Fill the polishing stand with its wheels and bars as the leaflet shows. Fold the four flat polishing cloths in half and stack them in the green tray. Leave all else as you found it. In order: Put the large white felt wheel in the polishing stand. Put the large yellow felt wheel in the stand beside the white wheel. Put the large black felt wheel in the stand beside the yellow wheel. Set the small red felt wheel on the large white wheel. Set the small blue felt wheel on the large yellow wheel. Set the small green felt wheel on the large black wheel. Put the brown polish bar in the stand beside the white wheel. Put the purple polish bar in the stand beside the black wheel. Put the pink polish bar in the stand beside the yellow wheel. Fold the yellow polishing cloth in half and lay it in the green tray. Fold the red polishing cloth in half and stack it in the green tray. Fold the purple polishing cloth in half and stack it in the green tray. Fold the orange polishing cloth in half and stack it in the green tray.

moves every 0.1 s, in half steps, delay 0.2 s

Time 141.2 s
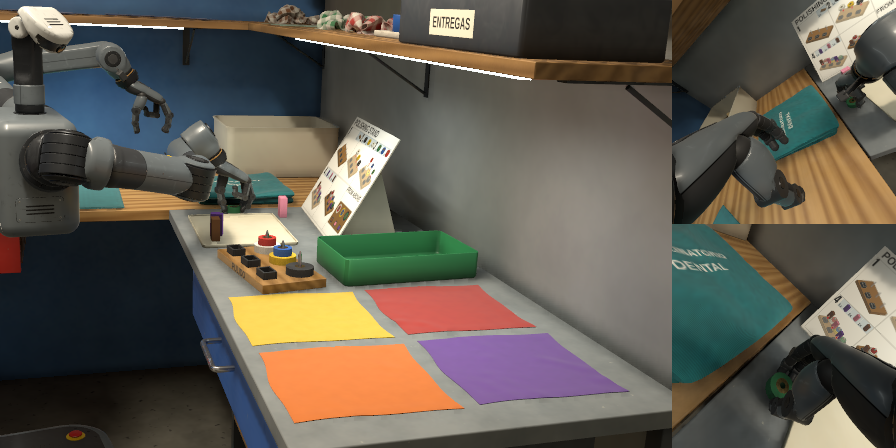C513 R436627820500600500590500544032t517522624i526571625m506569625r487540559e424589719 L374581850500600500413500451065t517494624i527413624m506412624r487460567e268547816

R501416490
R507416479
R513430459500498500500r500501499e530452467
R521448438500494500500e541464440
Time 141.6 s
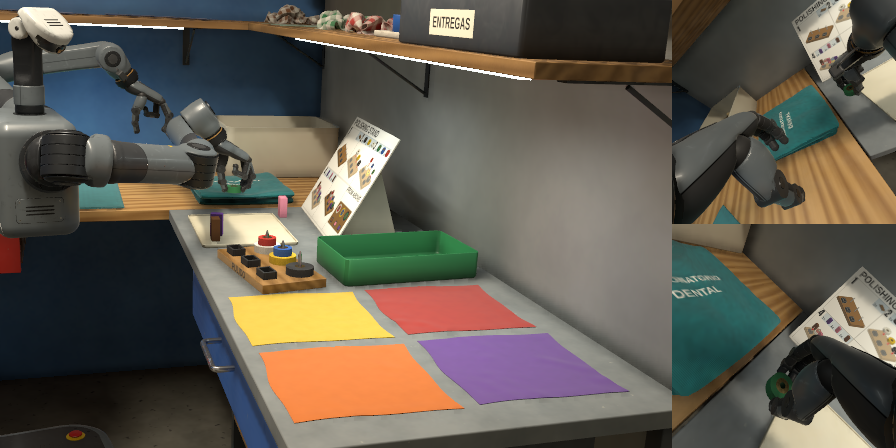C513 R436611819500600500590500544032t517522624i526571625m506569625r487541558e425582719 L374581850500600500413500451065t517494624i527413624m506412624r487460567e268547816

R527470423500494500500e541492428
R528488417500494500500e537508422 Le500496500
R528500415500494500500e534512417
R528502417498494502500
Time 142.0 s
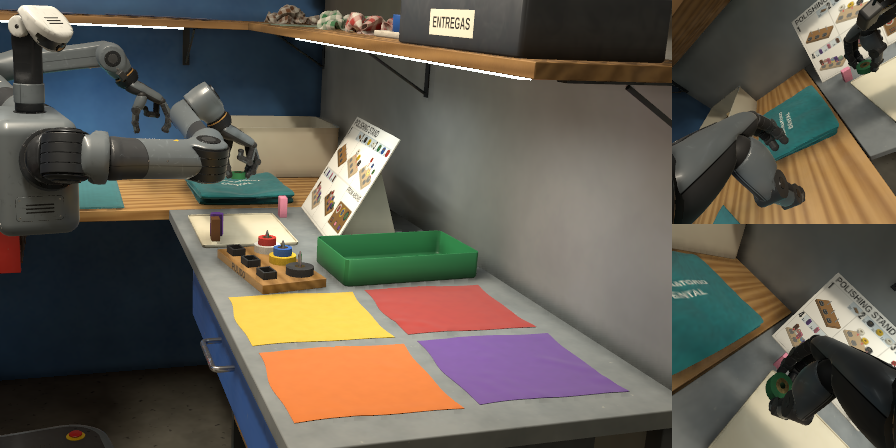C513 R441602805500600501588499547032t517522624i526571625m506569625r487542557e433576708 L374581850500600500413500451065t517494624i527413624m506412624r487460567e268546816

R530500417498494502500
R528500415500496500500
R529500413500496500500
R528500415498494500500
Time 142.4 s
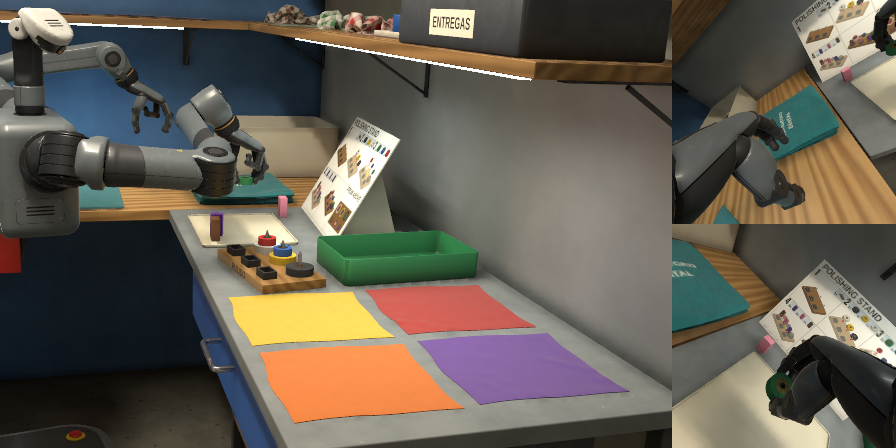C513 R447602787500600501586500551032t517522624i526571625m506569625r487542557e439579690 L374581850500600500413500451065t517494624i527413624m506412624r487460567e268547816

R528500417498494500500
R528500417500494500500e492500412
R528500415500494502500e486500412
R528500415500494502500e480510415
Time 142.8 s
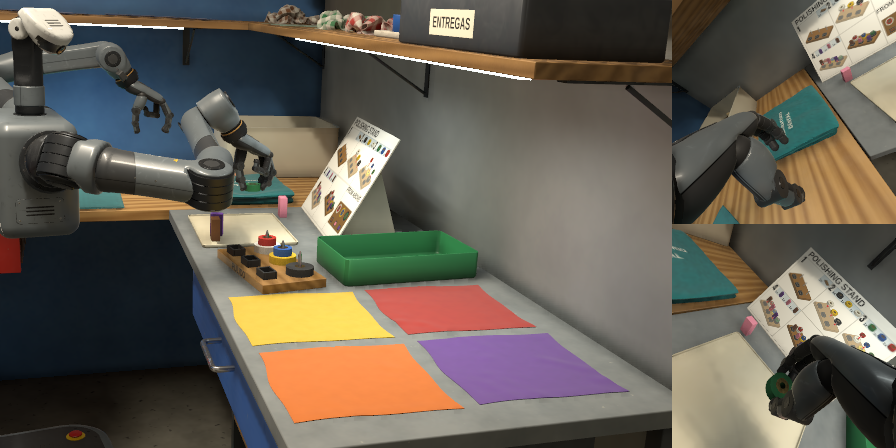C513 R454602769501600501584499554032t517522624i526571625m506569625r487542557e440582670 L374581850500600500413500451065t517494624i527413624m506412624r487460567e268547816

R528500417498494500500
R530500417498494500500
R528500415500496500500
R528500415500496500500
